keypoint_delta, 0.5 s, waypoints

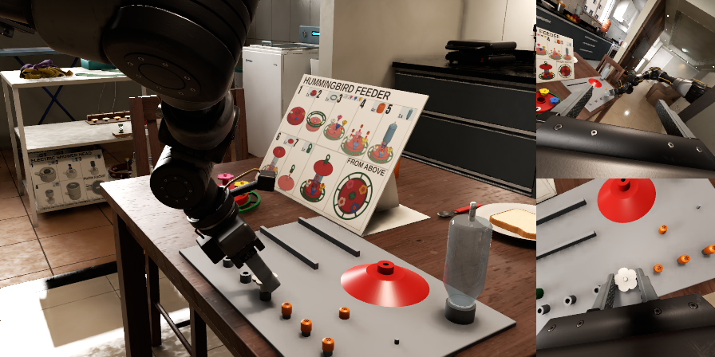R -6 375 689, 51 84 21, 38 0 -92, 35. L -445 10 1031, 81 7 -58, -52 -36 -78, 110. Base. Camera 422, 0 31 95, 100 0 0

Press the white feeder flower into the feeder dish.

R496445510511500472486500535 L500500500
